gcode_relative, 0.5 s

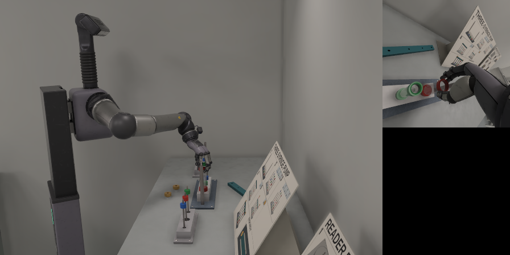R 380 -406 130, 1 2 -100, 26 -96 -1, 23, tips 7 22 104, 21 56 105, 5 58 106, -9 35 47. Base. Camera -221 -1709 604, 39 90 -21, 91 -40 -4

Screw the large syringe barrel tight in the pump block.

G91 G1 X-0.3 Y-0.2 Z0.3 A-0.2 B0.1 C-6.3 S7.2
M100 (thumb) 2.9 1.1 -0.4
M100 (ring) 0.1 0.9 -0.9
